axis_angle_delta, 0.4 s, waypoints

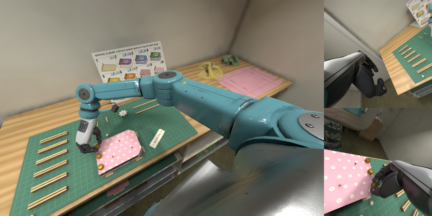R 478 43 57, 0 0 -100, -56 83 0, 15, tips 15 31 125, 24 61 126, 6 61 126. L 362 417 355, 0 0 -100, -100 0 0, 13, tips 17 -27 107, 17 -67 108, 6 -44 74. Base. Head -37 47. Camera 141 -48 519, 54 -41 -73, -60 -80 0

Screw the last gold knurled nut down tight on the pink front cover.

right position: -0.1 0.0 -0.3; rotation: -0.01 -0.02 -1.00 15.4; gripper: 0.0; thumb: 0.3 2.4 -0.8; index: -0.2 -1.0 -0.4; middle: -0.1 -1.0 -0.5
left position: 0.0 0.0 0.0; gripper: 1.3; thumb: 0.0 0.0 0.0; index: 0.1 0.0 0.0; middle: 0.0 0.0 0.0
base: 0.0 0.0 0.0
